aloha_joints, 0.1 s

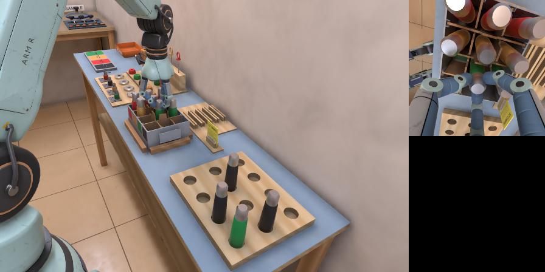R joints -15 19 98 -3 53 54, 459 125 99, 0 0 -100, 79 -61 0, 18, tips 0 -16 146, 16 9 146, -14 9 146. Torso joints 200. Base. Camera -93 -438 518, 68 47 -57, 60 -80 5
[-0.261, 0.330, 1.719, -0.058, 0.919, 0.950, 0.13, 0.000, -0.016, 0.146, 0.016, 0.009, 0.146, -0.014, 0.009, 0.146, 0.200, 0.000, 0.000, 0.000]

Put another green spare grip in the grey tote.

[-0.261, 0.334, 1.725, -0.058, 0.905, 0.950, 0.02, 0.000, -0.012, 0.144, 0.010, 0.005, 0.143, -0.008, 0.006, 0.143, 0.200, 0.000, 0.000, 0.000]
